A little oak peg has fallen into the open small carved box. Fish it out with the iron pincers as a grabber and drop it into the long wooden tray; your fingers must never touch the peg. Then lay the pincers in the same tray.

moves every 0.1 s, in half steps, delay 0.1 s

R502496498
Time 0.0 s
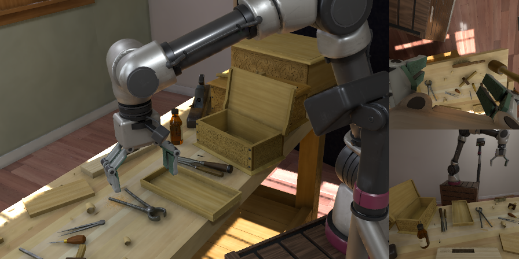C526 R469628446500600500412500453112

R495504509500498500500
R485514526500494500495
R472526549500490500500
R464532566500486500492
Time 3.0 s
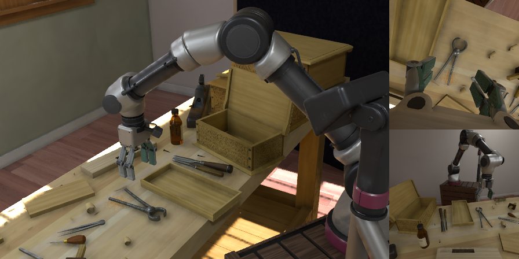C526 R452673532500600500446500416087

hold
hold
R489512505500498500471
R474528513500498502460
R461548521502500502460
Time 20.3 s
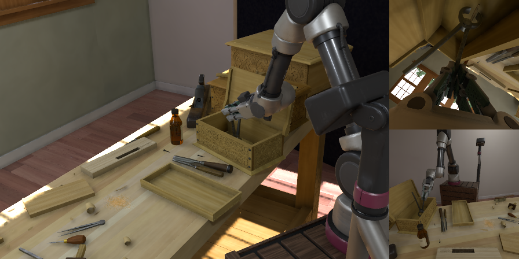C526 R525668611443550565442531425009

R502496500496500503500
R506494503493500507500
R507492505489500509500
R507492505489500509500
R505492505489500509500
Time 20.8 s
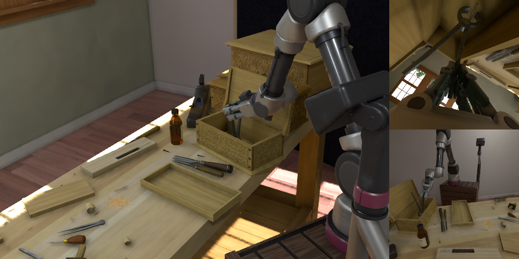C526 R526667612441551562440523423009

R506492503491500507500
R502494500495500505500
R499494496498500504500
R497496494
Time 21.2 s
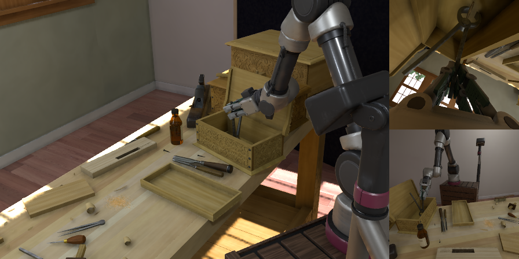C526 R527667613438552559440517422009

R497496494
hold
R499496496
hold
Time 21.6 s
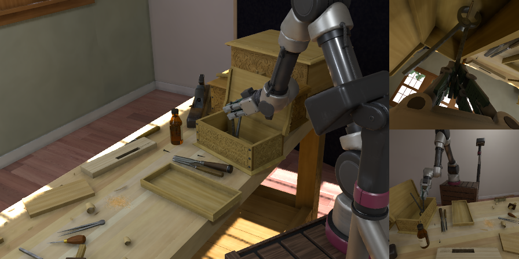C526 R526667612438552559439517422009

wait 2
R493496491509500493500
R486496482518500486500
R479498475522500483500
R479500475525500481500
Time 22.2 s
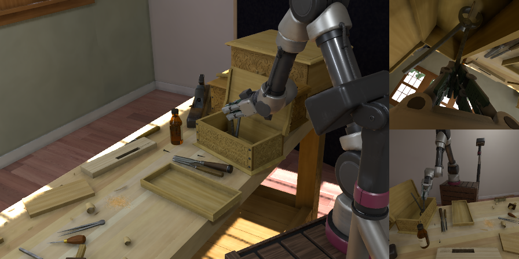C526 R524667610441551563441526424009

R481506475525500481500
R485510478520500482500
R490508485513500490500
R497504494
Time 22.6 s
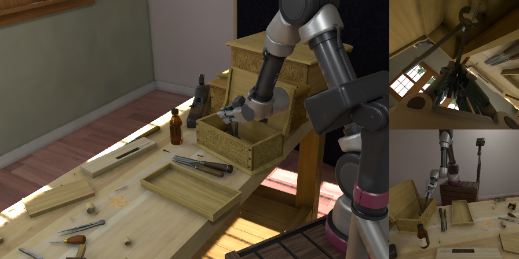C526 R521669606448548571445544429009

R502498500500500502500
R504496502494500503500
R507492507489500509500
R511488509484500512500
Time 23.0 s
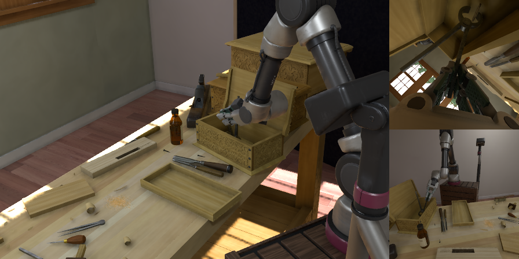C526 R521669606447548570444543429009

R515486512482500514500
R516488514482500514500
R514490514484500514500
R512490514486500512500
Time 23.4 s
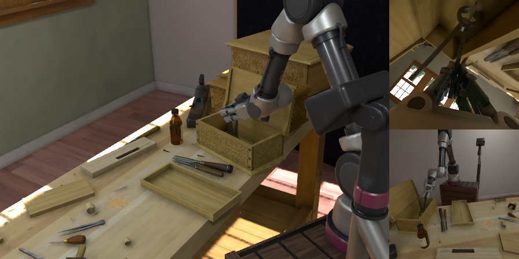C526 R524667609442551564441528424009

R509492509487500510500
R507494507489502511500
R504496502491502507500
R502496498495500505500
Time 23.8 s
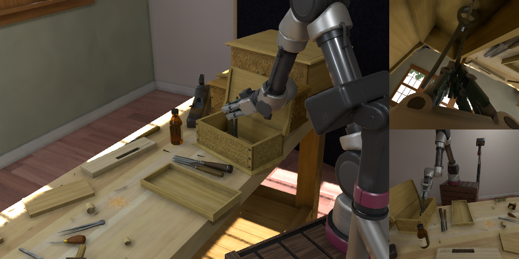C526 R525666612438552559439517422009

R499498496
R497498494
hold
R497498496498500502500
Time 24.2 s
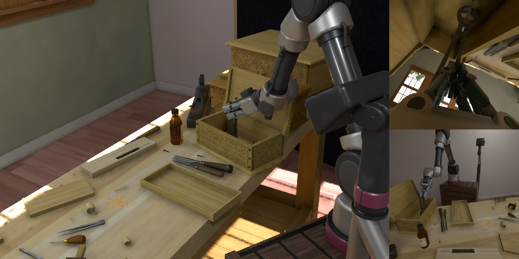C526 R525666611438552559439515422009

hold
hold
hold
hold
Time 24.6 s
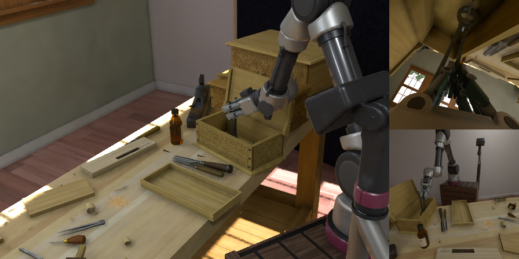C526 R525666611438552559439515422009

R499496496
hold
hold
R500494498
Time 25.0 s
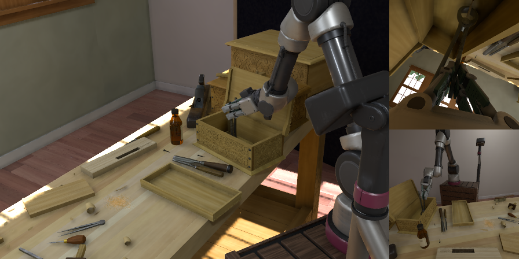C526 R525666611438552558439515422009

hold
R498494498
R498492498
hold
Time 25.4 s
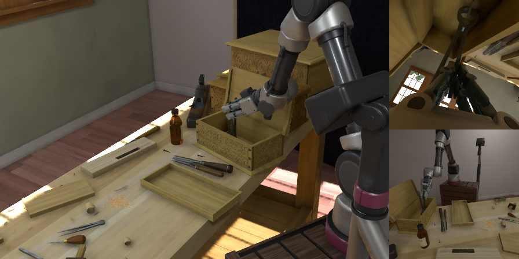C526 R525666611437552558439514422009

hold
R500492496
hold
R499490496
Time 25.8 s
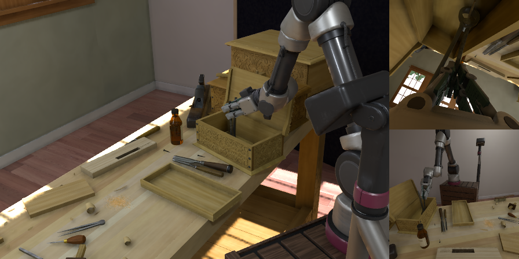C526 R525666611437552558439514422009

R499488496504500499500
R497484494506500497500
R495484489507500495500
hold
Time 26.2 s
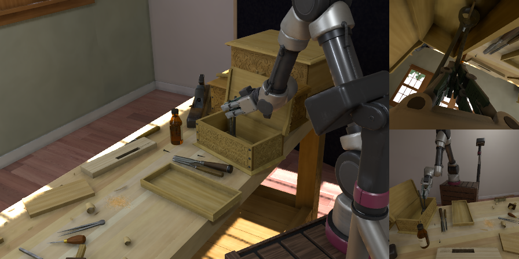C526 R524664610438551559439517422009

hold
hold
hold
R497478496504500497500
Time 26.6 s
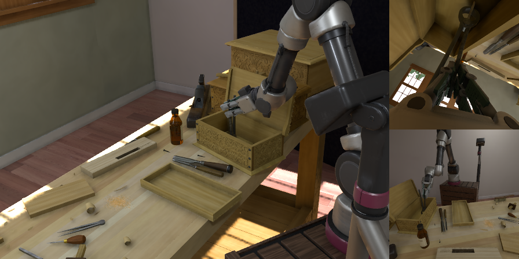C526 R524664610439552560440518422009

R493460491507500493500
R490438487511500489500
R488426486513498490500
R488412486514498488500
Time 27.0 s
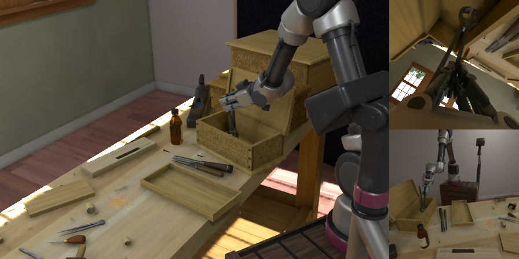C526 R522654608442551563441527424009

R486410482514498488500
R479420461513498490500
R469440442511498493500
R463462425507496495500
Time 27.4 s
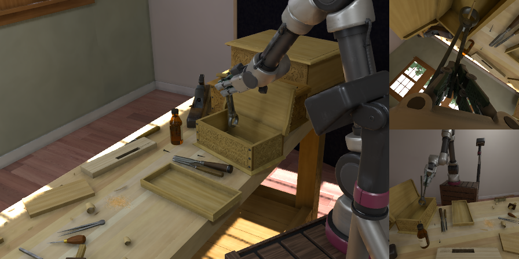C526 R518639601445550567444537426009

R460482418504494497500
R458494414502494498500
R459500412502494498500
R459504412500494498500
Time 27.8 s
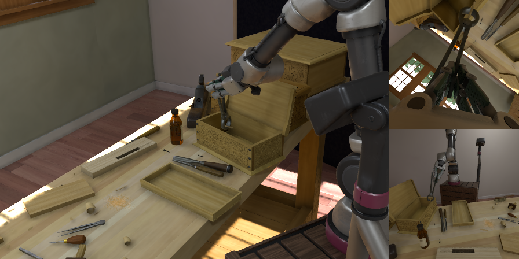C526 R510637585444550566447540425009

R460506414500494500500
R460508414498494500500
R460510414498494500500
R458514414496494500500
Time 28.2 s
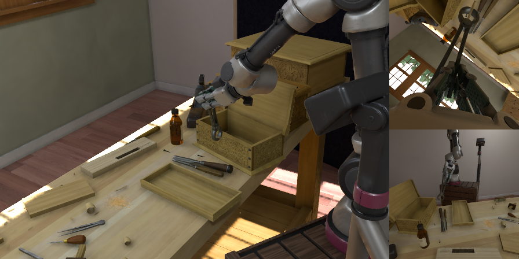C526 R502639568442551563450539423009

R460518416496494500500
R462522417496494501500
R464526417494494501500
R464532419494494501500
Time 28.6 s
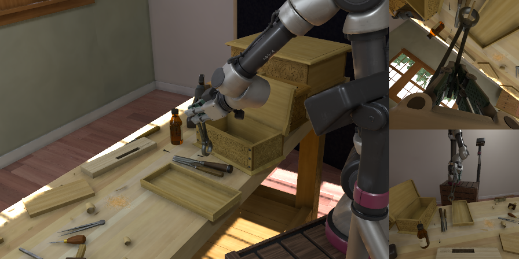C526 R493644551439552559452536420009

R466538421494494501500
R467546425496494501500
R470552434496494501500
R482560453494494501500
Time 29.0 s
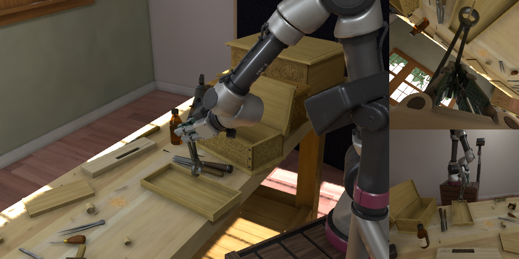C526 R486653536436554555455532417009

R493562477494496501500
R503554494494500501500
R506538503496502501500
R506518503498500502500
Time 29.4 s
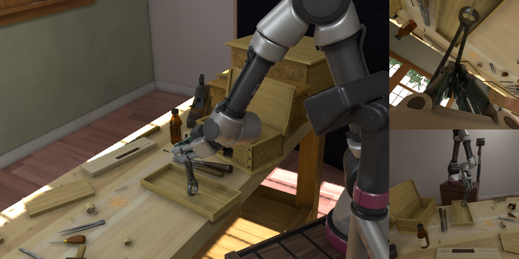C526 R485664534434555552455527415009

hold
hold
hold
hold
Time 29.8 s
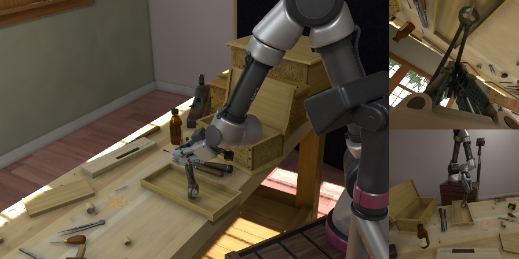C526 R485665534434555551456526414009

hold
R504494500
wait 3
R502504498
R502510498
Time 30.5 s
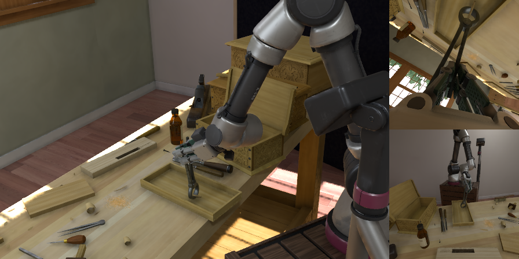C526 R486665534434555551456526414009

R502512498
R502508498
hold
R502500498
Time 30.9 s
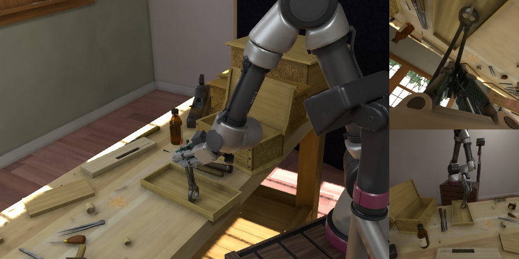C526 R486668534434555551456527414009

hold
hold
hold
hold
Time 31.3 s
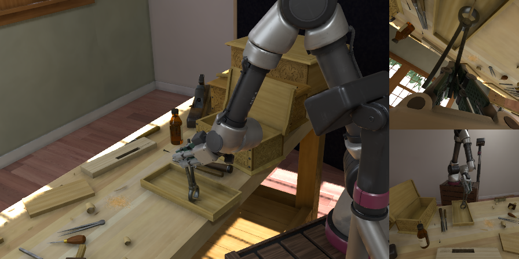C526 R486668534434555551456527414009

hold
hold
hold
R502498500
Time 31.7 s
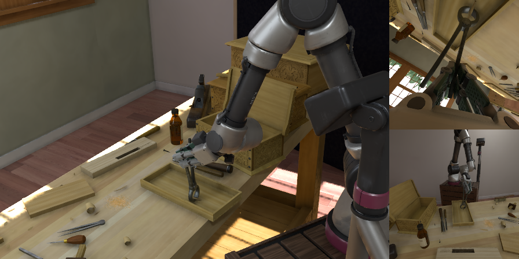C526 R486668534434555551456527414009

R504496502
R503496504
R503496504
R504492502
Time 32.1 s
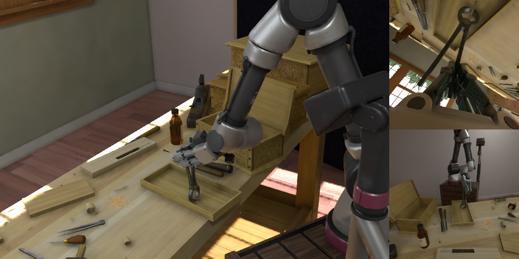C526 R486668535434555551456526414009

R504488500
R502480498
R502476498
R500480498
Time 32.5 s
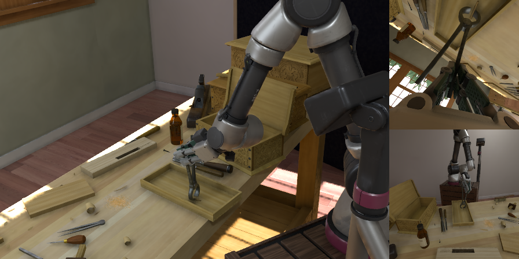C526 R486666535434556551456526414009

hold
hold
R502496498
hold
R507494505498500500500
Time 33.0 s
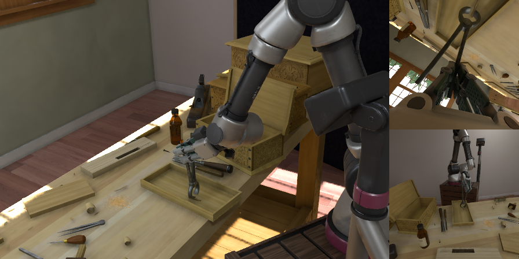C526 R486665535434555551456526414009

R518492518494500499500
R530492534488502499500
R536494547482502498500
R533500555478502495500
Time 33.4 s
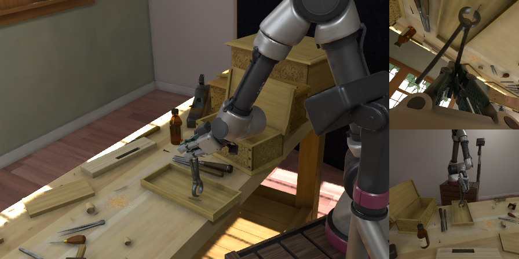C526 R491664541435560546455518412009

R527514558477504489500
R507520557478506485500
R483516554476508483500
R466512550478510481500
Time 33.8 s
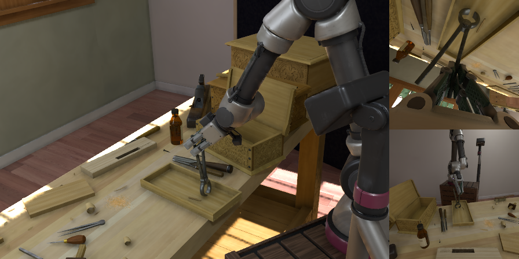C526 R492668553442573536454507412009

R458518547480510479500
R457526541480508479500
R457530537481508477500
R462538530483506476500
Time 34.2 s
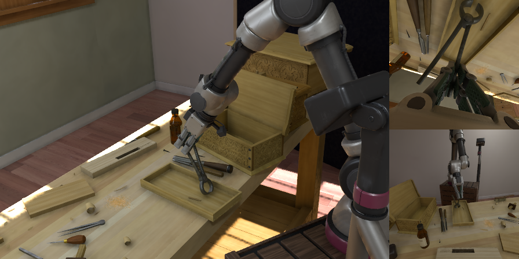C526 R483674562457587526449501414009

R465546524483504476500
R469552518483502474500
R474558515483502474500
R478564511483500474500
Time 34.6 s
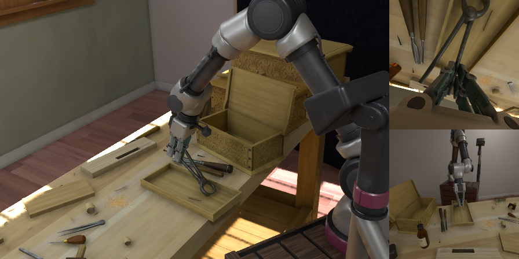C526 R477685567475596516447500415009

R481572508483500476500
R486574502485500478500
R492568499488500482500
R497552496494498487500
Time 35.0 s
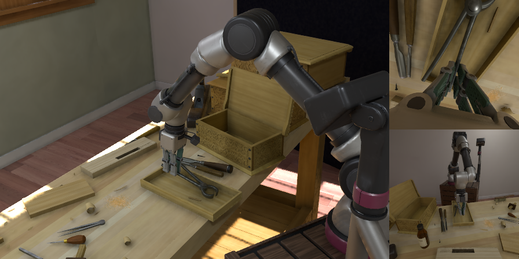C526 R473700568491599505447499415009

R500538496495498489500
R500524496497498494500
hold
R502500498500500500500
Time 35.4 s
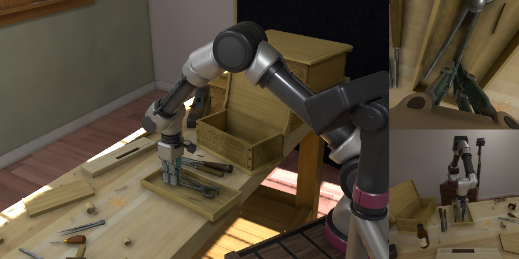C526 R473706567497600502448500415009

hold
hold
R502496498500500500517
hold
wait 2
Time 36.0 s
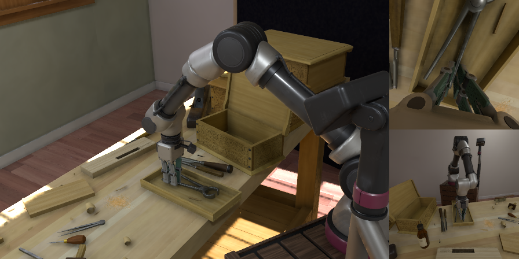C526 R473706567497600502448500415009

hold
hold
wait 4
R500494498
R500476498
